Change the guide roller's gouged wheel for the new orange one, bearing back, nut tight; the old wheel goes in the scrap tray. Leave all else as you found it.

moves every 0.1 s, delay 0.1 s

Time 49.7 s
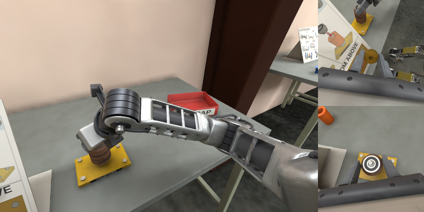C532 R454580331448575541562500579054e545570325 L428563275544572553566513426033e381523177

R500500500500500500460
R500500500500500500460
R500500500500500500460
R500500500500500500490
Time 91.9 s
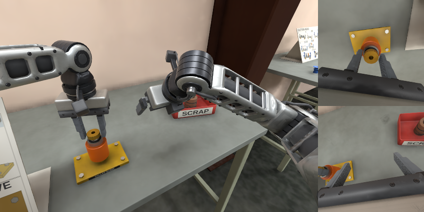C532 R497565352468572561589500546110e578559322 L453577333500600500407500465043e425516267

L500500500500446500500e503493498
L500500500500446500500
L501500500500447500500
L500500500500447500500e503494498
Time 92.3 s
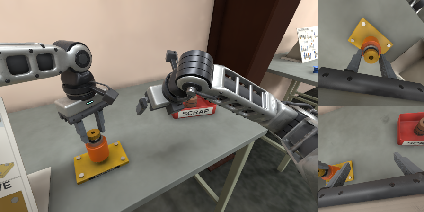C532 R497565352468572561589500546110e578559322 L453577333500600500460500408043e426514267

L499500500501447500500
L500500500501450500500
L500500500500468500500e503495499
hold
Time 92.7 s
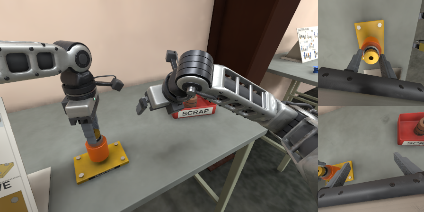C532 R497565352468572561589500546110e578559322 L453577333500600500532500405043e427511266

hold
L500500500500500500460
L500500500500500500460
L500500500500500500463
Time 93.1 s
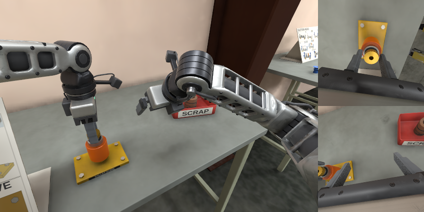C532 R497565352468572561589500546110e578559322 L453577333500600500536500407033e428511266

hold
hold
hold
L500500500500523500500
L500500500500547500500
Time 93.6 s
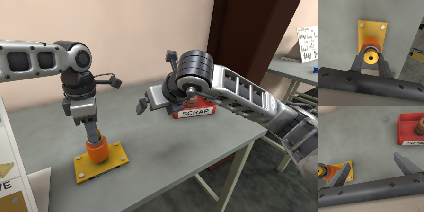C532 R497565352468572561589500546110e578559322 L453577333500600500533500406033e428511266

L500500500500556500500e496505500
L500500500500556500500
L500500500500556500500
L500500500500556500500e497506501
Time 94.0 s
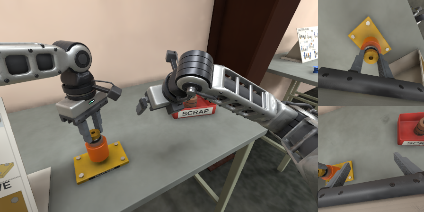C532 R497565352468572561589500546110e578559322 L453577333500600500444500417033e425514267

L500500501500556500500
L500500501500556500500e498505501
L500500501500556500500
L500500501500556500500
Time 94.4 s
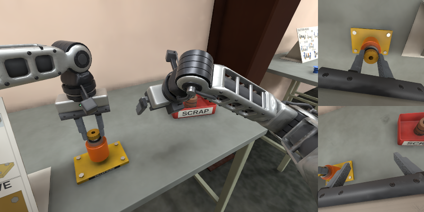C532 R497565352468572561589500546110e578559322 L453577333500600500401500486033e424517267

L500500501500556500500e499505501
L500500501500556500500
L500500501500556500500
L500500501500556500500e500503501
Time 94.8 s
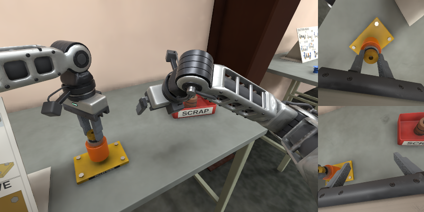C532 R497565352468572561589500546110e578559322 L453577333500600500423500564033e423519267

L500500501500556500500
L500500501500556500500
L500500500500556500500e500503502
L500500500500556500500
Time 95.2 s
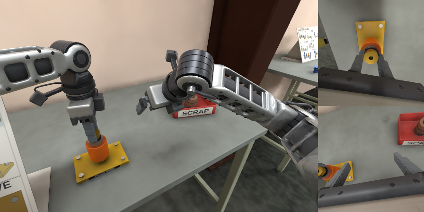C532 R497565352468572561589500546110e578559322 L453577333500600500485500599033e422521267

L500500500500556500500
L500500500500556500500e500503501
L500500500500556500500
L500500500500556500500
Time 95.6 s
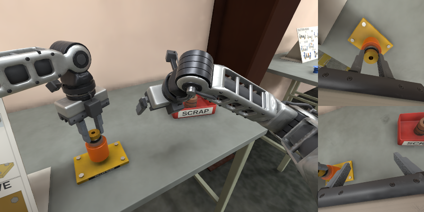C532 R497565352468572561589500546110e578559322 L453577333500600500571500571033e422523267

L500500500500556500500e500503501
L500500500500554500500
L500500500500543500500
L500500500500529500510
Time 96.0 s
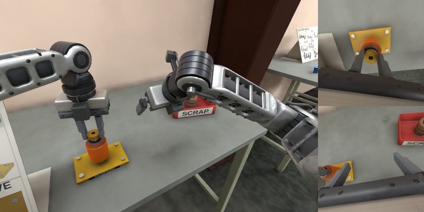C532 R497565352468572561589500546110e578559322 L453578333500600500600500503033e422524268

L500500500500515500500
hold
hold
L500500500500496500500
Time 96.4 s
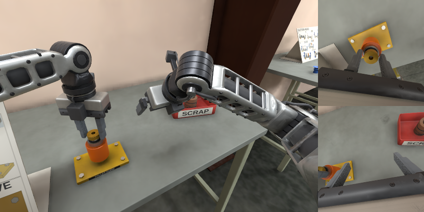C532 R497565352468572561589500546110e578559322 L453578333500600500599500490043e422525268

L500500500500478500500e501496500
L500500500500458500500
L500500500500448500500
L500500500500446500500e501495500
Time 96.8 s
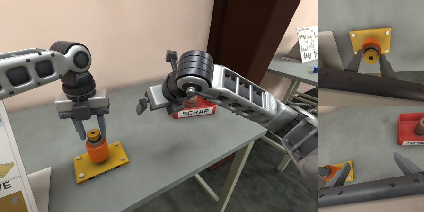C532 R497565352468572561589500546110e578559322 L453577333500600500592500540043e422524268

L500500500500446500500
L501499500500447500500
L500500500500447500500e502496501
L500500500500447500500
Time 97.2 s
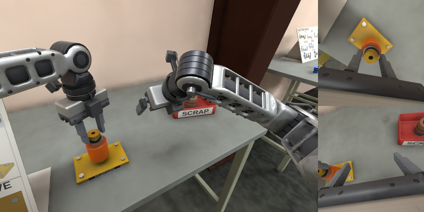C532 R497565352468572561589500546110e578559322 L453578333500600500535500594043e422522267

L500500500500446500500
L500500500500446500500e502495500
L500500500500447500500
L500500500500447500500
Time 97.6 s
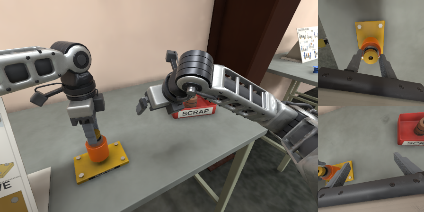C532 R497565352468572561589500546110e578559322 L453577333500600500458500591043e423520267

L500500500500447500500e502495500
L500500500500446500500
L500500500500446500500
L500500500500447500500e503495500
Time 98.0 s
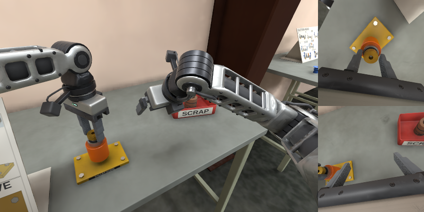C532 R497565352468572561589500546110e578559322 L453578333500600500405500533043e423519267

L500500500500447500500
L500500500500446500500e502494498
L500500500500446499500
L500499500500447500500
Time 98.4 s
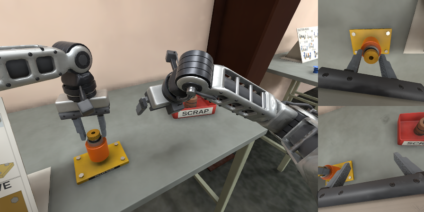C532 R497565352468572561589500546110e578559322 L453577333500600500411500455043e424516267

L499500500500447500500e503493499
L500500500500447500500
L500500500500447500500
L500500500500446500500e504493499
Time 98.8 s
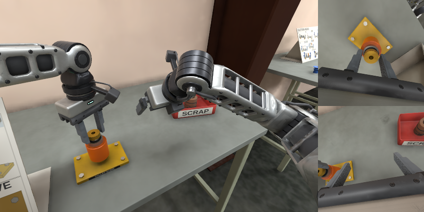C532 R497565352468572561589500546110e578559322 L453577333500600500469500405043e426514267

L500500500500446500500
L501500500500450500500
L500500500500469500500
L499500500501489500500
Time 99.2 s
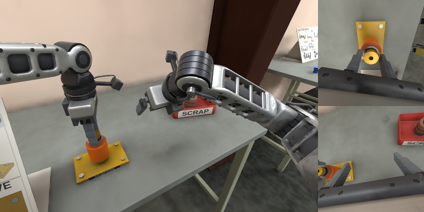C532 R497565352468572561589500546110e578559322 L453578333500600500535500406043e427512267

hold
L500500500500500500460
L500500500500500500460
L500500501500500500467
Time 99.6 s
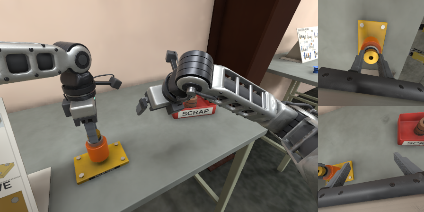C532 R497565352468572561589500546110e578559322 L453578333500600500536500407033e427512266

hold
hold
hold
L500500500500524500500e500500500
L500500500500547500500
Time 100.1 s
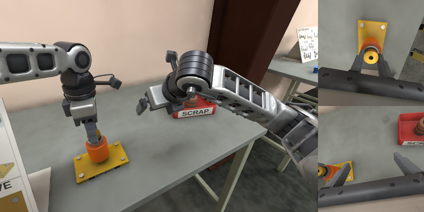C532 R497565352468572561589500546110e578559322 L453578333500600500533500405032e427512266

L500500500500555500500
L500500500500555500500e497506501
L500500500500556500500
L500500500500556500500
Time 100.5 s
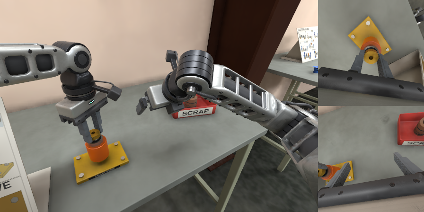C532 R497565352468572561589500546110e578559322 L453577333500600500445500417032e425514267

L500500500500556500500e498505502
L500500500500556500500
L500500500500556500500
L500500500500556500500e499505502
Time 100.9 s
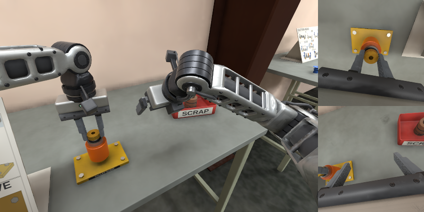C532 R497565352468572561589500546110e578559322 L453578333500600500401500485032e424517267

L500500500500556500500
L500500500500556500500
L500500500500556500500e499504501
L500500500500556500500
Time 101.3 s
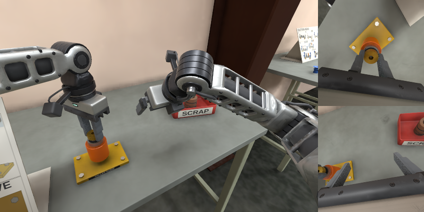C532 R497565352468572561589500546110e578559322 L453578333500600500423500563032e423519267

L500500500500556500500
L500500500500556500500e500503501
L500500500500556500500
L500500500500556500500
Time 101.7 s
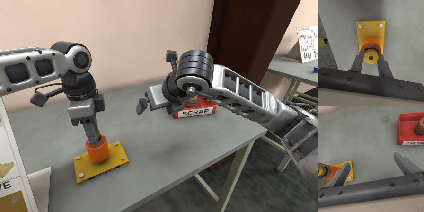C532 R497565352468572561589500546110e578559322 L453578333500600500495500600032e422521267

L500500500500557500500e500502501
L500500500500557500500
L500500501500556500500
L500500501500556500500
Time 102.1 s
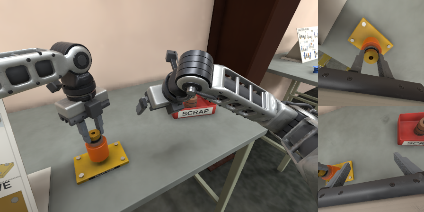C532 R497565352468572561589500546110e578559322 L453578333500600500571500571032e422523268

L500500501500556500500e500500499
L500500501500554500500
L500500501500542500500
L500500501501529500511
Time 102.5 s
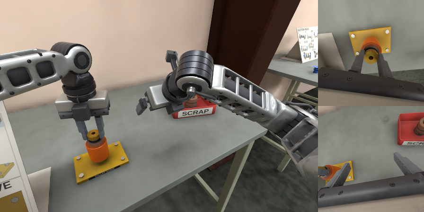C532 R497565352468572561589500546110e578559322 L453578333500600499600500503032e422524268

L500500501501515500500
L500500500500505500500
hold
L500500500500496500500
